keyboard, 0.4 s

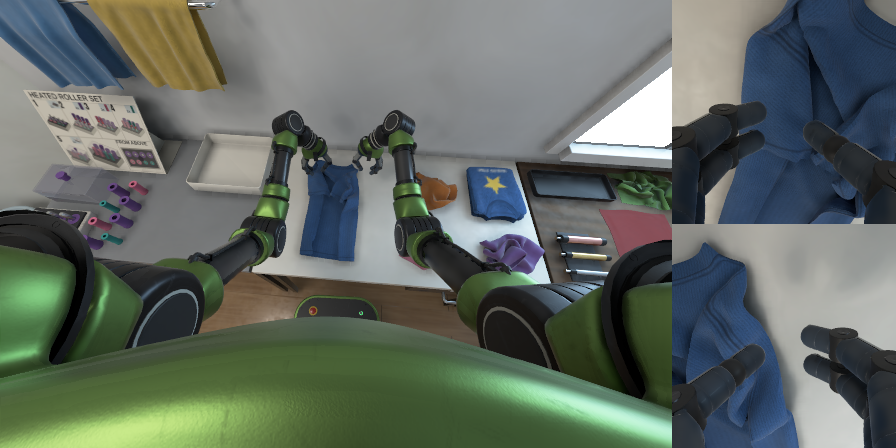R 122 725 561, 0 100 1, 98 0 -19, 26, tips 0 -22 146, 12 20 147, -12 21 146. L -75 724 556, 0 100 0, 99 0 14, 26, tips 0 22 145, 12 -21 146, -12 -21 147. Base. Head 3 66. Camera 1600, 0 91 40, 100 0 0

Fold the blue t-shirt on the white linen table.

R> d23 r5 s38 q2 L> d18 f10 s43 x1
